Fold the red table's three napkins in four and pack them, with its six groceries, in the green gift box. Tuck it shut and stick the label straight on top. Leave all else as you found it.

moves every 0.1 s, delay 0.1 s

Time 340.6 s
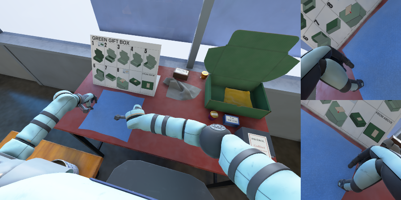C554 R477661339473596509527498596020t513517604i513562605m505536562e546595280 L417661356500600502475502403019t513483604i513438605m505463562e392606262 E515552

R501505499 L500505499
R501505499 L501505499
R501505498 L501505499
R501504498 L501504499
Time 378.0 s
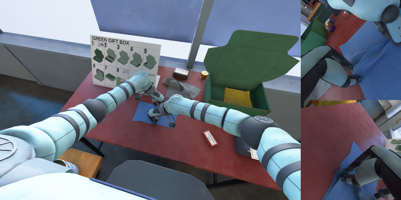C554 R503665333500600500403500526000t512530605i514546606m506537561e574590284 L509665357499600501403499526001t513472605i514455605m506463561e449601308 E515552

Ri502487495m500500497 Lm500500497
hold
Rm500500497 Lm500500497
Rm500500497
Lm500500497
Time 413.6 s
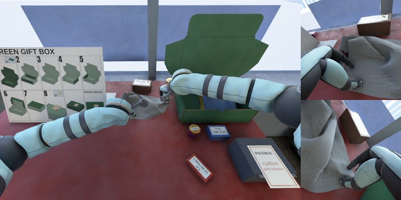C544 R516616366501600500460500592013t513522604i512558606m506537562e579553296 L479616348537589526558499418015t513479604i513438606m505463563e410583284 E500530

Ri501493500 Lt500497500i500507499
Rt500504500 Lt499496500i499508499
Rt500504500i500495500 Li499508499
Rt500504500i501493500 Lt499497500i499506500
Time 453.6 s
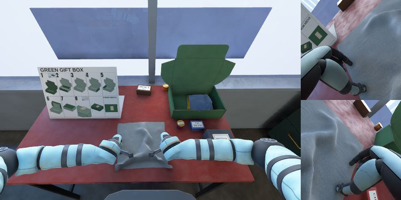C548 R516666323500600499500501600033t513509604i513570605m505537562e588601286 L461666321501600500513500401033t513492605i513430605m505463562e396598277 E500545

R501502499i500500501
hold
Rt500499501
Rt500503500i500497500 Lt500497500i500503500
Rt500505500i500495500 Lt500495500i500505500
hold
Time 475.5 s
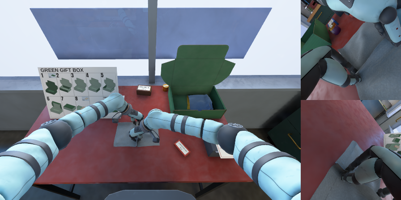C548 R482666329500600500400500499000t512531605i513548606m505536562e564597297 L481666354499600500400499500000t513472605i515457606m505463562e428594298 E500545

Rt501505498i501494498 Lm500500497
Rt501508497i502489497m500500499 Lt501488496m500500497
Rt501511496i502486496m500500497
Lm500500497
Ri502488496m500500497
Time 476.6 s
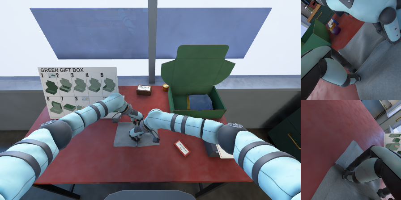C548 R482666329501600500400501499000t512534605i513546606m505536556e564597297 L481666354499600500400499500000t513471605i514457605m505463553e428594298 E500545

R501501499 L500501499
R501498499m500501499 L500498499
R501494499m500501499 L500494499
R501489499 L500489499
R500485498 L500485498i502510496
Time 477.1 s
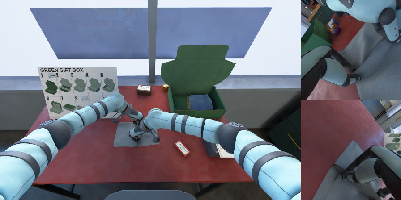C548 R482665329501600500400501499000t512534605i513546606m505537554e564596297 L481665354499600500400499500000t513471605i514458605m505462553e427593298 E500545

R500484498 L500483498e491491504
R500486498 L500484498
R500489499 L501488499
R501492499 L501492499
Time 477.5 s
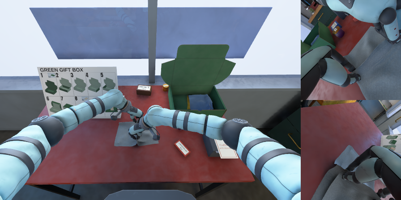C548 R482659329501600500400501499000t512534605i514546606m505538553e566594298 L481659354499600500400499500000t513470604i515458605m505462553e422590298 E500545

R501495499
hold
hold
R500495498 L500494499
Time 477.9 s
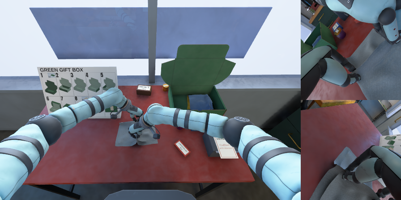C548 R482657329501600500400501499000t512534605i514546606m505538553e567592299 L482657353499600500400499500000t513470604i515458605m505462553e421589298 E500545

R500490498 L500489499
R500484498e503489506 L500483498
R501479498 L500479498
R501476498 L500477498
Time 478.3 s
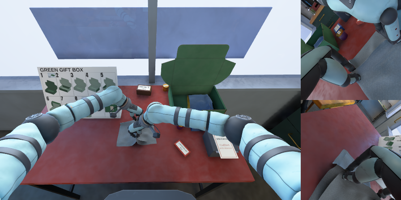C548 R482653329501600500400501499000t512534605i514546606m505538553e568590300 L482653353499600500400499500000t513470604i515458605m505462553e419587299 E500545

R500475497499500501500 L501476497
R500474496 L500474497
R500473496 L500473496
R501473495 L501472495
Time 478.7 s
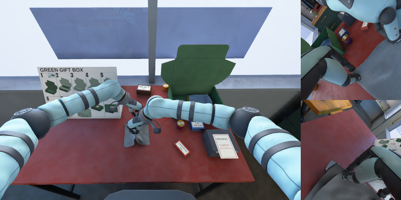C548 R482644328500600500400500500000t512534605i513546606m505538553e571584303 L482644353499600500400499500000t513470604i515458605m505462553e415582300 E500545

R501472494 L501471494
R501471493 L501471493
R500470492 L502470493e492482502
R501470492 L501470492
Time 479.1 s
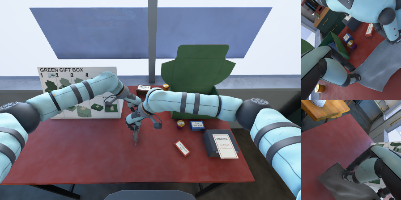C548 R482631326500600500400500500000t512534605i514546606m505538553e574577305 L482631351499600501400499500000t513470604i515458605m505462553e410576300 E500545

R501471492 L501470492
R501471493 L501471492
R500471493 L501471493
R501472492 L501472493
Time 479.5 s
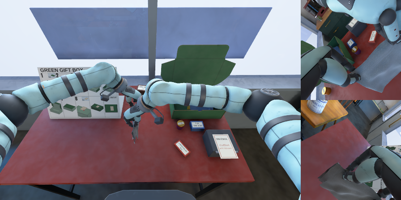C548 R482620323500600500400500500000t512534605i514546606m505538553e576570307 L482620348499600501400499500000t513470604i515458605m505462553e406568301 E500545

R501472492 L501473492
R501477493 L501477493
R501484495 L501483495
R500491497 L501491497
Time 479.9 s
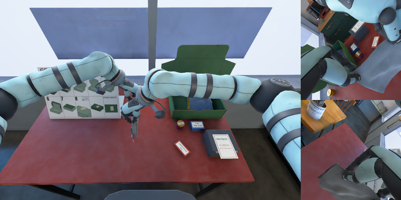C548 R483608320500600500400500500000t512534605i514546606m505538553e577562308 L482608345499600500400499500000t513470604i515458605m505462553e404562301 E500545

L500496499
hold
R501499499
hold
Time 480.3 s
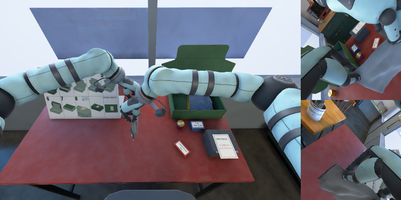C548 R483606320500600500400500499000t512534605i514546606m505538553e577561309 L482605345499600500400499500000t513470604i515458605m505462553e403561301 E500545

hold
B500499500
B501492496
B503479490
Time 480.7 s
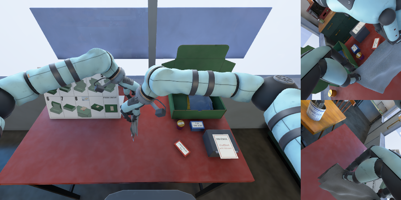C548 R483606320500600499400500499000t512534605i514546606m505538553e578561309 L482606345499600500400499500000t513470604i515458605m505462553e404561301 E500545

B504465484
B505453479
B506445475
B506441473
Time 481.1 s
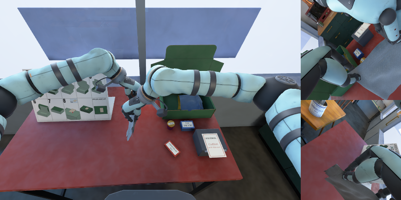C548 R485606320501600499400501499000t512534605i514546606m505538553e582561308 L484606345500600500400500500000t513470604i515458605m505462553e408561302 E500545

R499498498 B506441472
L496498497 B506445474
B505452477
B504461482
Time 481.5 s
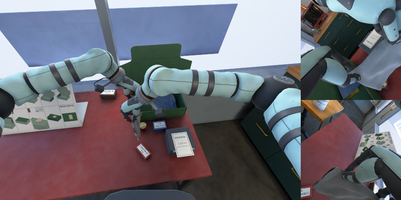C548 R482605320500600499400500499000t512534605i514546606m505538553e576561308 L482605344499600500400499500000t513470604i515458605m505462553e402561300 E500545

B503474488
B501488494
hold
hold
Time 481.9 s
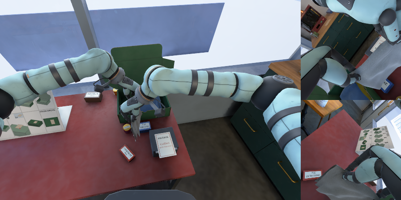C548 R481605320499600499400499499000t512534605i514546606m505538553e574561308 L481605344499600500400499500000t513470604i515458605m505462553e400561300 E500545

hold
hold
L505499500500500500500
hold
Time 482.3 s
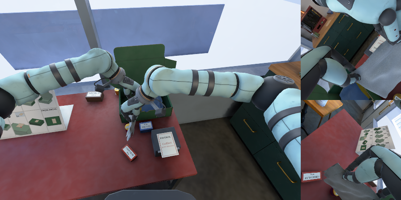C548 R483606320501600500400501499000t512534605i514546606m505538553e579561309 L483606345500600500400500500000t513470604i515458605m505462553e405561301 E500545

hold
L499498498
hold
hold
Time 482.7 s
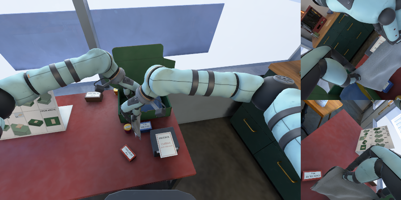C548 R483606320500600499400500499000t512534605i514546606m505538553e577561308 L482606345500600500400500500000t513470604i515458605m505462553e403561301 E500545

E503493
E511471
E522443
E529424
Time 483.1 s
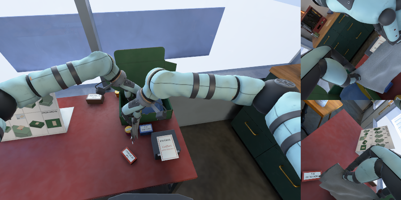C546 R484606320500600499400500501000t512534605i514546606m505538553e579562307 L484606344500600500400500501000t513470604i515458605m505462553e404562302 E501543

E528426
E519450
hold
hold
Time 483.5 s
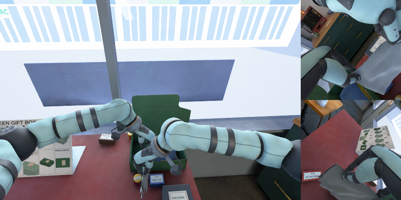C528 R494613319500600499401500512000t512534605i514546606m505538553e587568296 L497613343500600500401500512000t513470604i515458605m505462553e413568310 E507526

hold
hold
hold
hold
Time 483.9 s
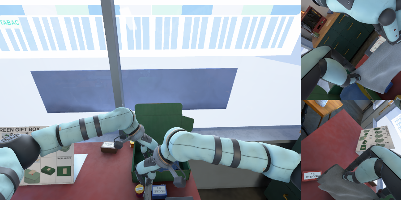C527 R495614319500600499401500513000t512534605i514546606m505538553e588569294 L499614343500600500401500514000t513470604i515458605m505462553e414569311 E508524

hold
hold
L500498499
R501498499e500502501 Le501503502
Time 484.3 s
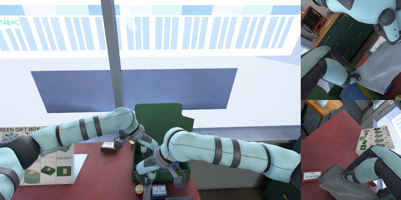C527 R495614319500600499401500513000t512534605i514546606m505538553e588569294 L499614343500600500401500514000t513470604i515458605m505462553e414569311 E508524

Re501503502 Le500504502
R500498499e501504503 Le500505503
R500497499e500504504 L501497499e500505503
Re501506504 Le500507504
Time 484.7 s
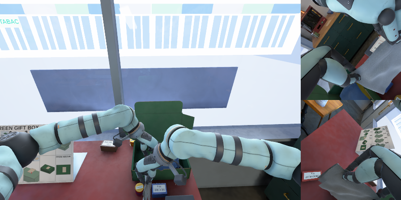C527 R495610318500600499401500513000t512534605i514546606m505538553e588567294 L498611342500600500401500514000t513470604i515458605m505462553e414567311 E508524

Re501506504 Le499507504
R500497498e501507505 L500497498e499508504
Re501507506 Le499508505
Re501507506 Le499509505
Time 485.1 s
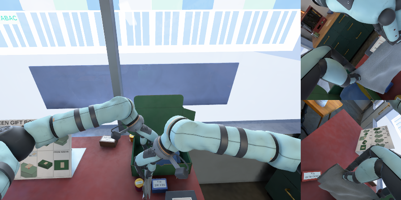C528 R495603315500600500401500513000t512534605i514546606m505538553e588562293 L498603340500600500401500514000t513470604i515458605m505462553e413563310 E508524

Re501507506 Le500510505
Re501508506 L500497499e500509505
Re501509506 Le500510506
Re501508506 Le500511506
